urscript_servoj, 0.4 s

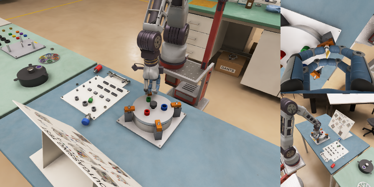R joints -11 16 128 12 38 161, 667 110 88, -5 12 -99, -94 -35 0, 8, tips 16 -12 131, 18 12 131, -18 5 129, -18 -5 129. Torso joints 421. Base. Camera 1277 474 665, -62 -45 -64, -60 80 2
servoj([-0.1963, 0.2778, 2.2327, 0.2107, 0.6625, 2.8069])
rq_move(239)
set_thumb([0.016, -0.012, 0.131])
set_index([0.018, 0.012, 0.131])
set_middle([-0.018, 0.005, 0.129])
set_ring([-0.018, -0.005, 0.129])
set_torso([0.421])
set_base([0.000, 0.000, 0.0000])

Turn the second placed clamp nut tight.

servoj([-0.1942, 0.2803, 2.2308, 0.2129, 0.6639, 2.8063])
rq_move(255)
set_thumb([0.019, 0.007, 0.118])
set_index([0.017, -0.018, 0.106])
set_middle([-0.018, -0.019, 0.109])
set_ring([-0.018, 0.020, 0.109])
set_base([0.000, 0.000, 0.0002])
